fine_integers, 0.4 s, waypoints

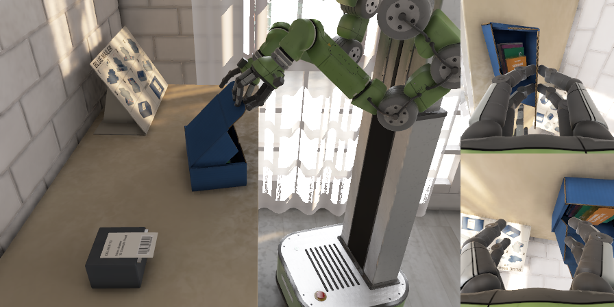R 417 -169 149, 62 -13 -77, 6 99 -12, 101, tips 19 -58 147, 18 59 147, -18 58 147, -18 -58 146. L 435 37 231, 71 -5 -70, 70 -5 71, 0, tips 18 6 146, 18 -7 146, -18 -8 146, -18 6 146. Base. Camera 696 1066 754, -18 -82 -55, -97 23 -2
41741,-16900,14924,251,24615,-1782,10058,1858,-5799,14681,1842,5859,14682,-1842,5784,14699,-1842,-5780,14631,43539,3688,23137,18067,16871,7013,0,1842,647,14570,1842,-746,14630,-1842,-772,14636,-1842,593,14646,0,0,0

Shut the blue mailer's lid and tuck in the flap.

46791,-21791,12566,1638,27412,-3906,10091,1864,-5856,14706,1842,5859,14679,-1842,5798,14698,-1842,-5777,14630,43564,3677,23136,18075,16866,7029,0,1842,-157,14169,1842,852,13866,-1842,793,13857,-1842,-1089,13848,-3,1,3
